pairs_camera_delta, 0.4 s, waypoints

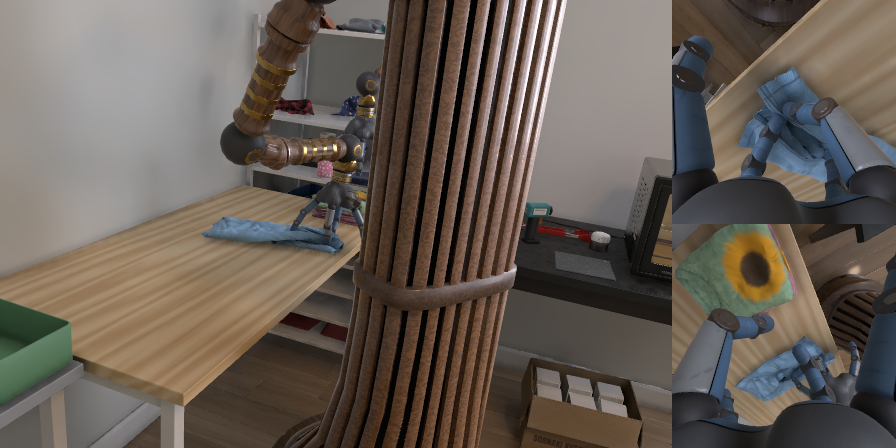R 79 -186 1979, -9 94 32, -9 31 -95, 43, tips 0 -31 179, 144 0 159, 0 32 179, -146 0 157. L -21 42 1804, -20 95 24, -24 19 -95, 0, tips 0 11 177, 115 0 177, 0 -8 176, -115 0 177. Base. Camera 1427, 9 -94 -32

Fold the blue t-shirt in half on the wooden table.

R: position x=+0 y=+0 z=+0 rotation rx=+0.2 ry=+0.2 rz=+0.1 grip=+1 thumb thumb_x=+0 thumb_y=+0 thumb_z=+0 index index_x=+2 index_y=+0 index_z=-2 middle middle_x=+0 middle_y=+0 middle_z=+0 ring ring_x=+1 ring_y=+0 ring_z=+0 | L: position x=+18 y=+4 z=-6 rotation rx=-0.3 ry=-0.1 rz=+0.1 thumb thumb_x=+0 thumb_y=-19 thumb_z=-13 index index_x=+0 index_y=+0 index_z=+0 middle middle_x=+0 middle_y=+28 middle_z=-21 ring ring_x=+0 ring_y=+0 ring_z=+0 | base forward=+0 left=+0 turn_left=+0.0
